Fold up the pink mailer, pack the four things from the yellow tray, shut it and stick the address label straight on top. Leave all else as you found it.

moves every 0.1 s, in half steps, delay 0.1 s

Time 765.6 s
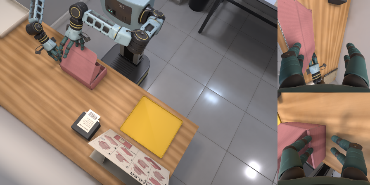C567 R401790423549580466433560545049t518462631i519527630m481527630r481463630e379732516 L433736404473588461451452427112t519566632i519435631m481435632r481566631e517704400

Rt500505500i500503501m500503501r500508501 L547582563
Rt500504500i500504501m500504501r500506501 L542586558i500498499
Ri500504501m500504501 L537590551m500498499e504526489
L532596545m500497499e499528492
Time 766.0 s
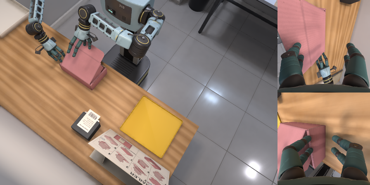C567 R400790423549580466433560545052t518461631i519529631m481529631r481462630e379732516 L440750414474588461451453427112t519566632i519434631m481435631r481566631e520708397

Rt500507500i500498500m500497500r500511500 L527598538
Rt500508500i500496499m500496499r500512500 L525602533i500499500
L523598527
L517572519i500501501m500498499
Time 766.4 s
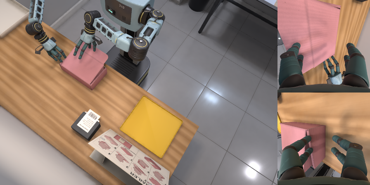C567 R400790423549580466433560545051t518462631i519528630m481528631r481462630e379732516 L444766421474589461451454427112t519566632i519433631m481434631r481566631e519713396

L508540509502500499500
Li500501500
Rt500506500i500502501m500502501r500509500
Rt500505500i500503501m500503501r500507500
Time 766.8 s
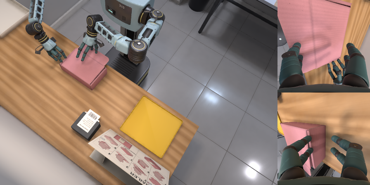C567 R400790423549580466433560545049t518462631i519527630m481527630r481462630e379732516 L446773423475589462450454426112t519566632i519434631m481433631r481566631e518717395

Rt500504500i500504501m500504501r500506500 Lm500500499
Rt500503500i500504500m500504500r500505500 L502500499
Lm500501500
Rt500506500i500498500m500498500r500510500 L503500497
R506512499t500508500i500495499m500495499r500512500 Lm500501501
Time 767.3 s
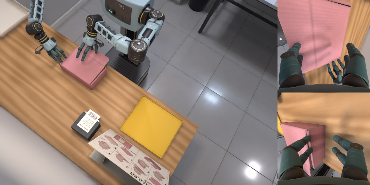C567 R400790423549580466433560545055t518461631i519531631m481531631r481461630e379732516 L446773423475589462450455426112t519566632i519434631m481433630r481566631e518717395

hold
Rt500508500
hold
hold
R504518500t500506500i500501501m500501501r500509500 L503516501502500499500
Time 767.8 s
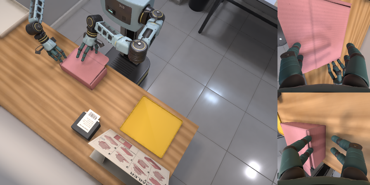C567 R400790423549580466433560545048t518462631i519527630m481527630r481462630e379732516 L446773422475589462450455426112t519566632i519434631m481434631r481566631e519717395

R504522500t500505500i500503501m500503501r500507500 L503530503
Rt500504500i500504501m500504501r500506500 L503540503504500498500
Rt500504500i500504500m500504500r500505500 L503540501
Rr500507500 L504540498
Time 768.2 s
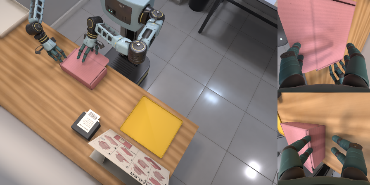C567 R400790423550580466434560544052t518461631i519529631m481529631r481461630e379732516 L446777423475590463450456425112t519566632i519434631m481435631r481566631e518719395

Rt500509500i500497499m500497499r500513500 L504540500m500499500
L505540502498500501500
L507542506496502502500
L506542504491500504500i500499500m500497499
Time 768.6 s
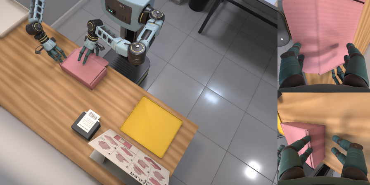C567 R400790423550580466434560544051t518461631i519528630m481528630r481461630e379732516 L447783423476590464450457425112t519566632i519435631m481436632r481566631e518722394

L503540501490500507500m500497499
Ri500499500m500499500 L502530499490500507500i500499500
L501516497
L495500489
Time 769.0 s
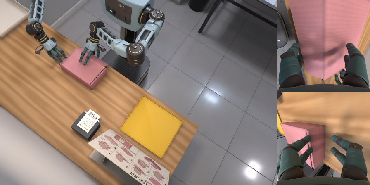C567 R400790423550580466434560544050t518461631i519527630m481527630r481461630e379733516 L447789424473588461451453427112t519566632i519431630m481431630r481566631e516724395

L489488479500500500500i500503502m500502501
L484484472504500498500i500504502m500503501
Rt500507500i500501500m500501500r500511500 L479482468506500498500i500507503m500505502
Rt500506500i500502501m500503501r500509500 L479480468510500493500i500509503m500508503
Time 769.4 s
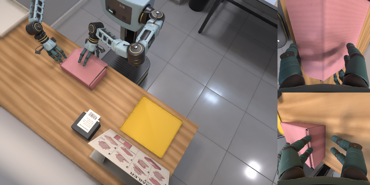C567 R400790423550580466434560544049t518461631i519527630m481526630r481461630e379733516 L446787422474589461450454427112t519566632i519427629m481428628r481566631e517724395

Rt500505500i500504501m500504501r500508500 L479478466515500489500i500511504m500509504e504486500
Ri500504501m500504501r500507501 L480474469520498487500i500511504m500510504
Rt500506500i500501500m500501500r500509500 L481472471522498486500i500511504m500510504
Rt500509500i500497499m500497499r500513500 L485468476524498485500
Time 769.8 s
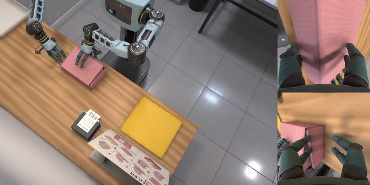C567 R400791423550580466434560545053t518460630i519530631m481530631r481460630e379733516 L443784418480593470447464423112t519566632i519432630m481432630r481566631e518722394

L487466480522500486500i500509503m500508503
L486468478516500491500
L482476473
L481488471i500505502m500504501
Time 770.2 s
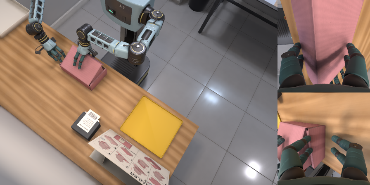C567 R400790423550580466434560544050t518461631i519527630m481527630r481461630e379733516 L441779415487597481445477420112t519566632i519436632m481436632r481566631e518722395

L484498474i500504502m500503501
L490502482i500503501
Li500502501m500501500
Rt500508500r500512500
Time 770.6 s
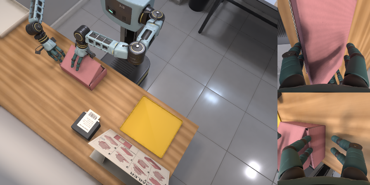C567 R400790423550580466434560544050t518461631i519527630m481527630r481461630e379733516 L439778412488597482445478420112t519566632i519437632m481437632r481566631e517722395

Rt500507500i500501501m500501501r500511500 Li500501500m500501500
Ri500502501r500510500 Lm500501500
Rm500502501 Lm500500501
Rt500506500i500502500r500509500 L498500496498500501500t500502498r500500499
Lt500494502i500502501m500501501r500493503
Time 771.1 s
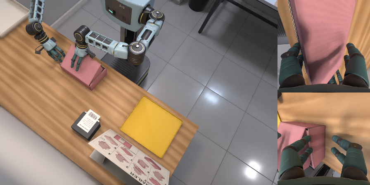C567 R400790423550580466434560544051t518461631i519528631m481528631r481461630e379733516 L439778411487597481445477420112t519566632i519435631m481435631r481566631e517722395

Lt500488503r500493502
Rt500508500i500497500m500498499r500513500 Lr500493502
Rt500509500 Lt500488503r500493502
Lt500488502r500493502
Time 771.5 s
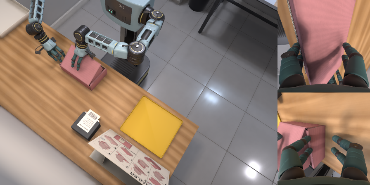C567 R400790423550580466434560544052t518461630i519528630m481528630r481460630e379733516 L438778411487597481445477420105t519555634i519434631m481434631r481559633e517722395

Lt500488502r500493502
Lt500488501r500493501
Rt500508500i500501500m500501500r500512500 Lt500488500r500493501
Rt500506500i500503500m500503501r500510500
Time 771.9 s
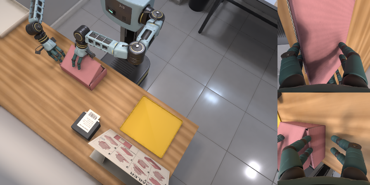C567 R400790423550580466434560544049t518461631i519526630m481527630r481461630e379733516 L438778411487597480445477420095t519545636i519434631m481434631r481552635e517721395

Rt500505500i500504500m500504501r500508500 L502502499t500488500r500493501
Ri500505501m500504501r500507501 Lt499488500r500493501
Rt500507500i500501500m500501500r500510500 Lt499488500r500493501
Rt500509500i500497500m500497500r500513500 Lr500493501
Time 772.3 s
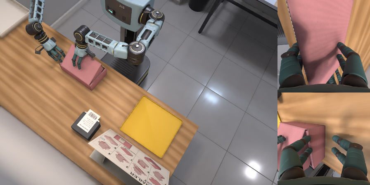C567 R400791423550580466434560544054t518460630i519530631m481530631r481460630e379733516 L438778411487597480445476420091t519541636i519434631m481433631r481545636e517721395

Ri500496499m500496499 Lm500503501r500493500
Li500504502r500493501
hold
L502504499506498498500
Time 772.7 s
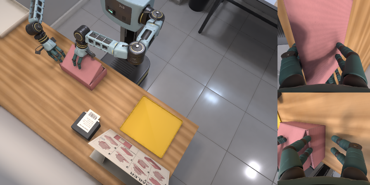C567 R400790423550580466434560544050t518461630i519527630m481527630r481461630e379733516 L438778411487597480445476420090t518539636i519433631m481433631r481541636e517721395

L500508500511498495500
L499510498514500492500
Rt500507500i500502500m500502500r500511500 L498512496517500488500
Rt500506500i500503500m500503500r500509500 L498516496519500488500t500492500
